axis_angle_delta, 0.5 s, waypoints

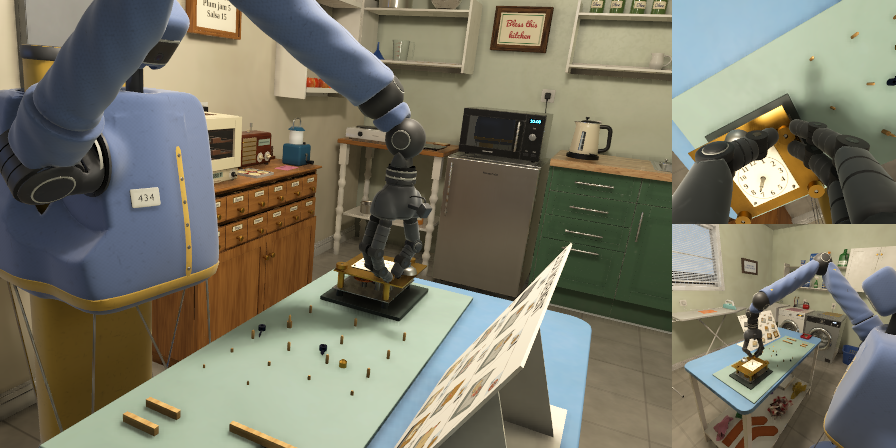R 671 145 103, 0 -1 -100, -40 -92 1, 12, tips 0 -19 177, 15 16 177, -15 16 177. Base. Camera 1141 -782 472, -53 81 -26, 82 57 8

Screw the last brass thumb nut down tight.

position: 0.1 -0.2 0.0; rotation: -0.01 0.00 -1.00 59.3; gripper: 0.0; thumb: 0.0 0.8 -0.3; index: 0.0 -0.3 -0.1; middle: 0.0 -0.4 -0.1
base: 0.0 0.0 0.0
